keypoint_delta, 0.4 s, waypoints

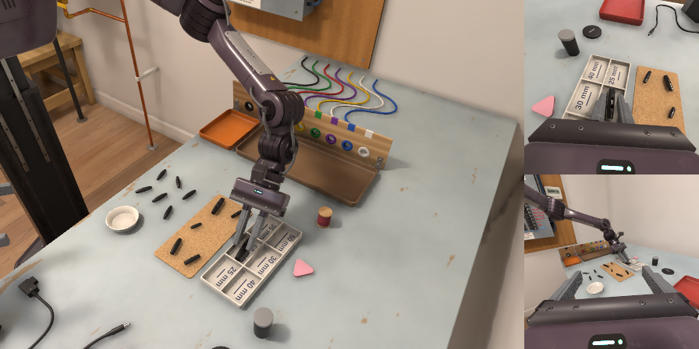R -411 490 422, 92 8 38, 38 -1 -93, 110. L -17 642 490, -31 70 -64, -90 0 44, 19. Camera 1455, 2 68 73, 100 -3 0

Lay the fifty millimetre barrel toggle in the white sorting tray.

R500500501500500500500499500 L467476562497503505518503498
